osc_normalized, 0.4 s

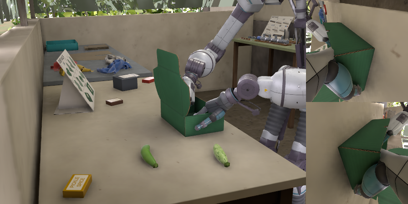R 590 -189 806, 75 -27 -61, 21 96 -17, 8, tips 13 41 154, 28 70 154, 6 69 152. L 629 56 810, 81 -8 -58, 23 96 19, 8, tips 15 -35 153, 28 -65 154, 6 -61 151. Base. Camera 1411 1057 1285, -48 -83 -28, -86 51 -3

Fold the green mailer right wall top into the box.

[0.000, 0.000, 0.000, 0.000, 0.000, 0.000, 0.75, 0.006, -0.034, -0.003, -0.002, 0.039, -0.002, 0.000, 0.037, 0.000, 0.000, 0.000, 0.000, 0.000, 0.000, 0.000, 0.76, 0.001, 0.030, -0.004, -0.006, -0.042, -0.004, 0.000, -0.037, 0.000, 0.000, 0.000, 0.000]
